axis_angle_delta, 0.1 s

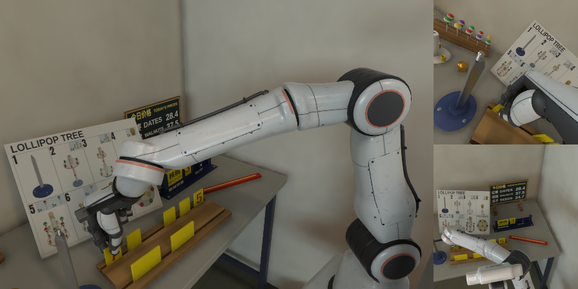R 488 457 67, -1 0 -100, 99 17 -1, 1, tips 21 55 177, 34 78 178, 9 77 178, -14 57 91, -30 56 82. Base. Camera -59 599 562, 69 -60 -41, -65 -76 1

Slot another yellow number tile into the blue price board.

position: 0.0 0.1 2.5; rotation: 0.91 -0.41 0.08 0.1; gripper: 0.0; thumb: 0.1 1.6 -0.6; index: -0.2 -0.7 -0.3; middle: -0.1 -0.9 -0.4; ring: 0.0 0.0 -0.4; little: 0.1 0.1 -0.3
base: 0.0 0.0 0.0
